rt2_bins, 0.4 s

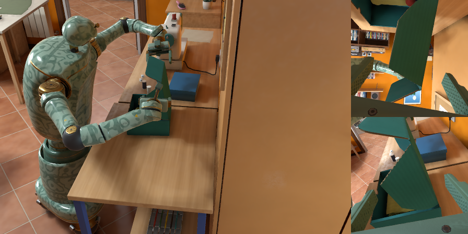R 564 -169 243, -8 94 -33, 100 7 -5, 103. L 520 170 250, 15 -90 -41, 98 9 16, 105. Base. Camera 806 -1396 1026, -10 81 -58, 99 13 0

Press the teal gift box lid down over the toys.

0 112 130 125 129 137 107 7 122 126 122 108 168 149 5 128 128 128
